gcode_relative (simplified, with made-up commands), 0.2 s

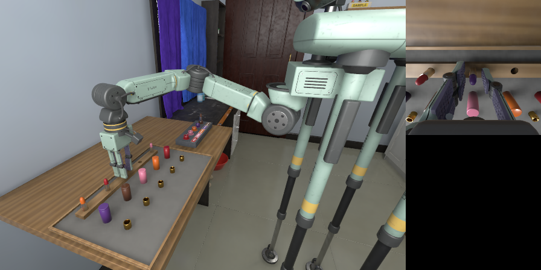R 709 256 41, 0 0 -100, -4 -100 0, 30. Base. Camera 313 681 419, 25 -87 -43, -96 -29 1

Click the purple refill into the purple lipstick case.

G91 G1 X0.0 Y0.0 Z0.0 A0.0 B0.0 C0.0 S6.7
